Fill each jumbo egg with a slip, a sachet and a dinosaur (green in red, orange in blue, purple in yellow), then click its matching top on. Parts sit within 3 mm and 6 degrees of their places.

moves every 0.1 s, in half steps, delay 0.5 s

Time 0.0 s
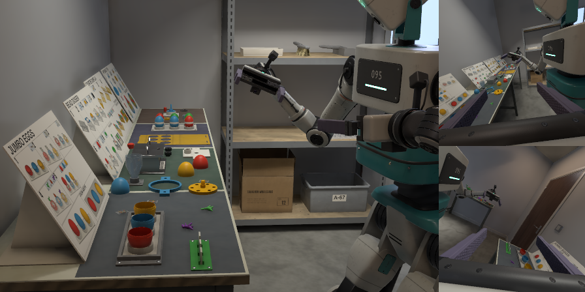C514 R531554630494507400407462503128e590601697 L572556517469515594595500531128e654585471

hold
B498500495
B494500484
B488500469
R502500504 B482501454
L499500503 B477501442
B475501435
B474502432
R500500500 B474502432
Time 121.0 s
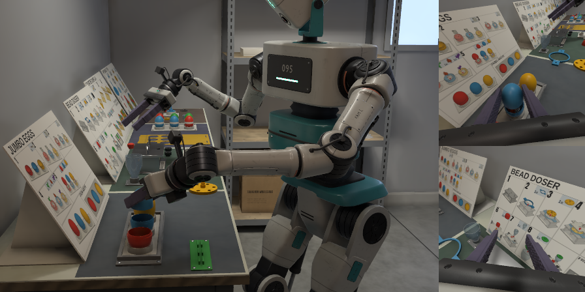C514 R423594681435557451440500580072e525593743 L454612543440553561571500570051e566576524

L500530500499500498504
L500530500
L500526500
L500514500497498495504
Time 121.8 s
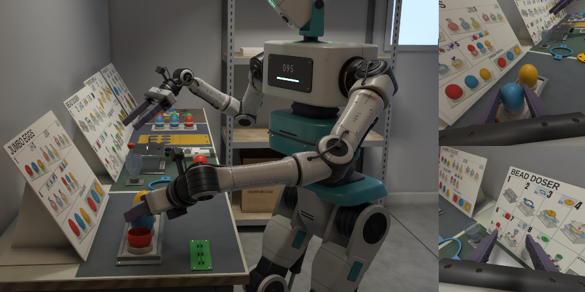C514 R423594681434557451440500580072e526593743 L454619543439551561571501570056e565579527

hold
hold
hold
hold
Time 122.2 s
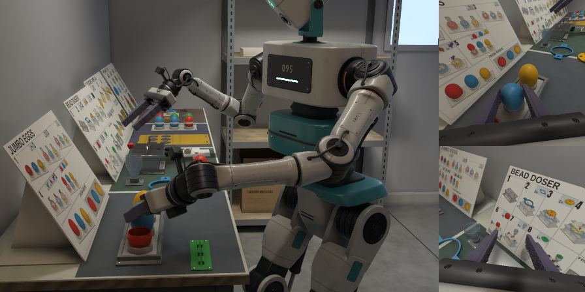C514 R423594681435557451440500580072e525593743 L454619543440552560571500571056e565579526

hold
L500496500
hold
hold
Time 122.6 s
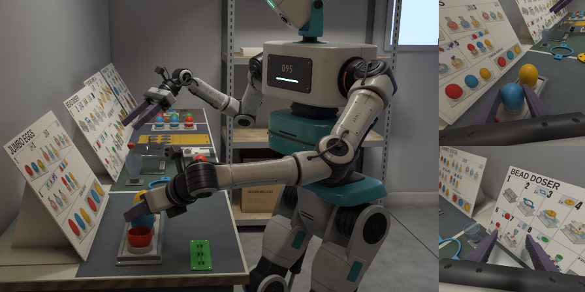C514 R423594681435557451440500580072e525593743 L454619543440553560571500571056e565578526

L500500500
hold
L500502500
L500506500
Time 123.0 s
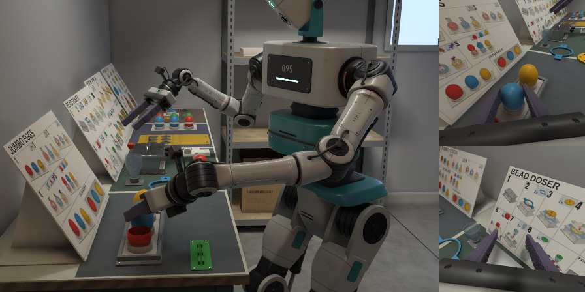C514 R423594681435557451440500580072e525593743 L454619543440552560571500571056e565578526

L500510500500500500516
hold
hold
hold
hold
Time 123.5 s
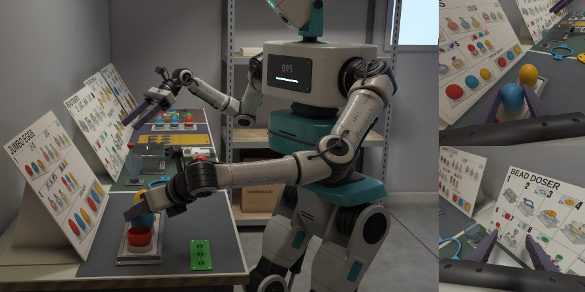C514 R423594681435557451440500580072e525593743 L454619543440553560571500571056e565578526

hold
R508500503500498500508 L502494499
R529502512502492499500 L504476495
R554508522502486499500 L509460491
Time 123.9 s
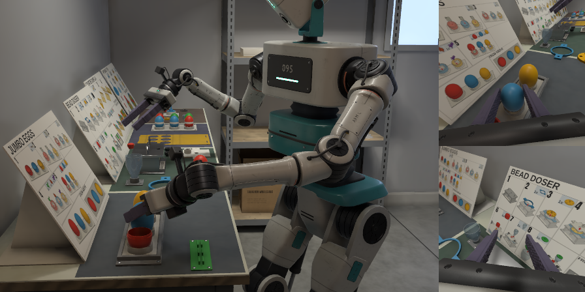C514 R423594681435557451440500580072e525593743 L454619543440552560571500571056e565579526

R574512530502480499500 L512450489
R585516535502478499500 L517446485
R588520536502476499500 L522444477
R590524535504474498500 L527446473
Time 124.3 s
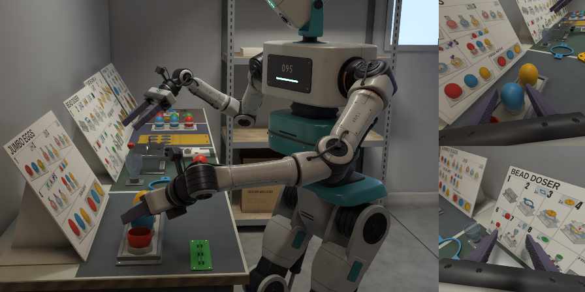C514 R423594681435557451440500580072e526593743 L454620543440552560571500571072e565579526

R589526538503474496500 L524458477
R589530538503476496500 L517476485
R588536536501476497500 L505490493
R585538535501476497500 L501498497
